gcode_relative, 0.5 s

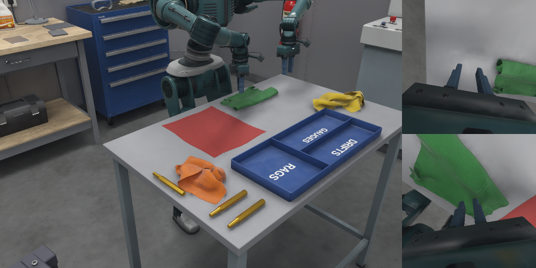R 272 -19 55, 4 2 -100, 83 -56 3, 19. L 318 243 82, 6 -1 -100, 0 -100 1, 33. Base. Camera 1262 -1114 665, -66 57 -49, 66 75 -2

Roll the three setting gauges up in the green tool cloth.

T1 G91 G1 X-1.6 Y21.0 Z-3.9 A0.0 B1.5 C16.7 S13.9
T2 G91 G1 X16.8 Y29.2 Z6.0 A0.1 B1.6 C0.0 S33.2
